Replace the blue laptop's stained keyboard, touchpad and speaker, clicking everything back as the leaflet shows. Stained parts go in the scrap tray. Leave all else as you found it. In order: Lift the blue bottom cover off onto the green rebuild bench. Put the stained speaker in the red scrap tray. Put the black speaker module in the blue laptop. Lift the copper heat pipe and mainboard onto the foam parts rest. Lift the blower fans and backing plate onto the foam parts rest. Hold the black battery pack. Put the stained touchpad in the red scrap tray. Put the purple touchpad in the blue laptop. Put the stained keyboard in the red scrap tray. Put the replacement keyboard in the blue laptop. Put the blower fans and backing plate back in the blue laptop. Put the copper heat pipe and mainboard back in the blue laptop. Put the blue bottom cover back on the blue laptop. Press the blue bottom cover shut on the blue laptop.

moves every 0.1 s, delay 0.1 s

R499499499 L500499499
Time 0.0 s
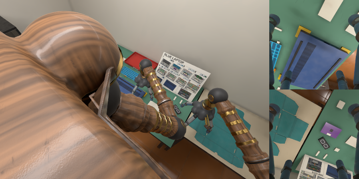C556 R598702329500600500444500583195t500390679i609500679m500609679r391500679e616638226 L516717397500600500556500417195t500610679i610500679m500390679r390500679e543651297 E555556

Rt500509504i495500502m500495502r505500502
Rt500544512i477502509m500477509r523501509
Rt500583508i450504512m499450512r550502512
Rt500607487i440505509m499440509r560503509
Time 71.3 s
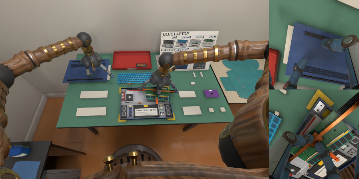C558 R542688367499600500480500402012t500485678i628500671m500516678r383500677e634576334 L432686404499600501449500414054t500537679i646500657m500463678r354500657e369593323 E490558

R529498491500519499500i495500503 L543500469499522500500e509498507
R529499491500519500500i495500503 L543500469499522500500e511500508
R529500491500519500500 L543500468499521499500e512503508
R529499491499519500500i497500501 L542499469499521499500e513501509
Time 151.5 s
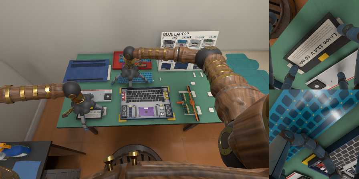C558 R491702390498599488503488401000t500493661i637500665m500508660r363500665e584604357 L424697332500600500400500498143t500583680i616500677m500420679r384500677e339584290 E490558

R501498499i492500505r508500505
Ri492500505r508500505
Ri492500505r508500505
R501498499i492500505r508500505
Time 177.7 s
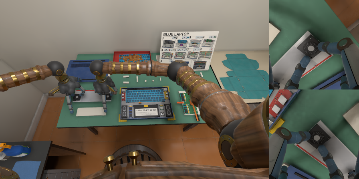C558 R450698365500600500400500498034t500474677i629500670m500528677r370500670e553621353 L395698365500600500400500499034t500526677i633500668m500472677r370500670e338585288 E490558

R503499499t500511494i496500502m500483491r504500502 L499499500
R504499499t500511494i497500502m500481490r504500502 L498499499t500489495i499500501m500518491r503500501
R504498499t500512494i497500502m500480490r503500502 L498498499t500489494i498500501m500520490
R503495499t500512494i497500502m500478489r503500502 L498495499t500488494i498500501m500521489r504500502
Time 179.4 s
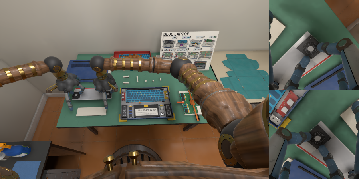C558 R455690365500600500400500498034t500477676i616500677m500530679r384500677e561619354 L399690365501600500400501499033t500524676i621500675m500470679r384500677e339581290 E490558

R546500500e540502495 L543497499e516505526
R553500500e547500493 L550498499e520505531
R556499500499500499500e550500489 L553498499499500501500e524507533
R558499499e551500486 L555498499e527510534
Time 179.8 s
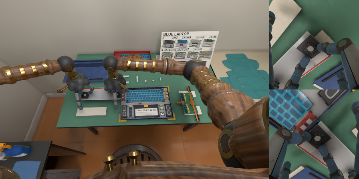C558 R471690365499600499400499499034t500477676i616500677m500530679r384500677e576620351 L415690364500600499400500499033t500524676i619500676m500470679r385500677e344582298 E490558

R558499499499500499500e551498484 L556498499e529510534
R558499499499500499500e550497482 L555498498499500501500e531510534
R559499499498500499500e549495479 L556497499e534510534
R559499499e548494477 L556498499e536510533
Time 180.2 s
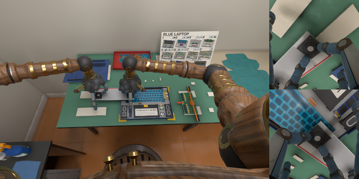C558 R498690364498600498400498498034t500477676i616500677m500530679r384500677e603620341 L441689363499600497400499499033t500524676i619500676m500471678r385500677e359587315 E490558

R558499499e546492475 L555498499499500500500e538509532
R558499499499500499500e545490474 L555498498e541509530
R557499499498500499500 L555498498499500501500e543509529
R556499499 L553498499e544508527
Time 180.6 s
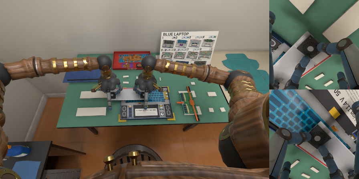C558 R518690363497600497400497499034t500477676i616500677m500530679r384500677e619617331 L462689363499600496400499499033t500524676i619500676m500470679r385500677e371590325 E490558

R551499499499500499500 L548498499e540507522
R544499499499500499500 L541499498e535506517
R533502499 L530502498e528506512
R520506499 L517506499500500500500
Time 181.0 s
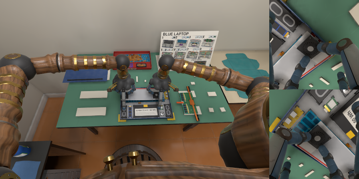C558 R541690363497600495400497499034t500477676i616500677m500530679r384500677e635612316 L485689362498600495400498499033t500524676i619500676m500470679r385500677e391593336 E490558

R510507499 L507507499
L501504499
hold
hold
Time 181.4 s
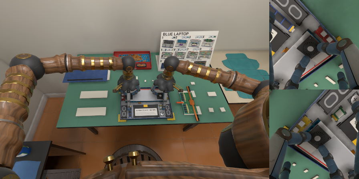C558 R545692363497600495400497499034t500477676i616500677m500530679r384500677e637612315 L488691362498600494400498499033t500524676i619500676m500471678r385500677e393595336 E490558

hold
R501504500500499499500 L498503499500499500500
R501508500 L498507499
R501507500 L498507499
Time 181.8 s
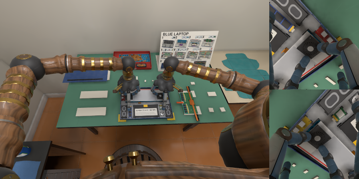C558 R545694363498600495400497498034t500477676i616500677m500530679r384500677e636612315 L488692362498600494400498498033t500524676i619500676m500470679r385500677e393595336 E490558

R501503500 L498504499
R501501499 L498502499
R501501499
R503500500 L500500499
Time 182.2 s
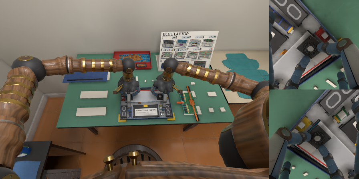C558 R545696363498600495400498498034t500476676i616500677m500530679r384500677e636614315 L488694362498600494400498498033t500524676i619500676m500471679r385500677e393597336 E490558

R504499500 L501499499
R504499500 L501499500
R503499500 L500499500
L500500499500500499500
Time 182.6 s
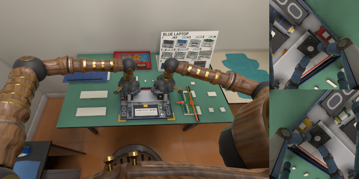C558 R546696363497600495400497498034t500477676i616500677m500530679r384500677e636613314 L489695362498600494400498498033t500524677i619500676m500471678r385500677e394597336 E490558

R502499499500500498500 L499501499
L499502499500500499500
R501499500500500498500
R501499501 L498500501
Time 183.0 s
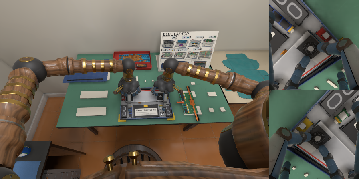C558 R546696363499600494400499498034t500477676i616500677m500530679r384500677e636613315 L489696362500600494400499498033t500524677i619500676m500471678r385500677e394598335 E490558

R501499502 L498499502
R501499503 L498499502
hold
R501500500502500499500 L498500499502500500500
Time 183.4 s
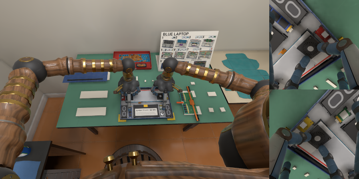C558 R545696364499600494400499498034t500477676i616500677m500530679r384500677e636613316 L489696363500600494400500498033t500524676i619500676m500471678r385500677e394598336 E490558

R501500499504500499500 L499501499504500500500
R501500499504500499500 L499501499504500500500
R501501499 L498501499503500500500
R501501499 L498501498
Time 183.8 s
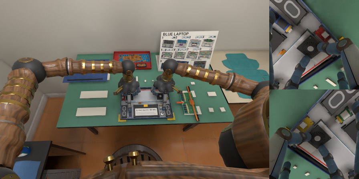C558 R545697364500600498400500498034t500477676i616500677m500530679r384500677e636614315 L489696363500600499400500498033t500524676i619500676m500471678r385500677e393598335 E490558

R501500499501500500500
R501501498 L498500498
L498501497
Le501498501
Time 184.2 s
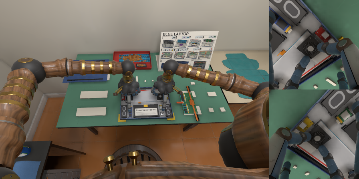C558 R545697364499600499400499498034t500476676i616500677m500530679r384500677e637614314 L489697363500600499400500498033t500524677i619500676m500471678r385500677e392599335 E490558

hold
hold
hold
R499501499 L499501499
R497502499 L501501499
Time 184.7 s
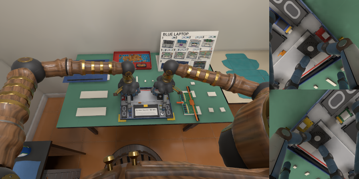C558 R545697364499600499400499498034t500476676i616500677m500530679r384500677e637614313 L489697363500600499400500498033t500524677i619500676m500471678r385500677e392598335 E490558

hold
hold
hold
Rt500513493i502500499m500477487r498500499 Lt500486492i501500499m500523487r497500499
Rt500503497i514500492m500489494r486500493 Lt500496497i512500493m500510494r485500492
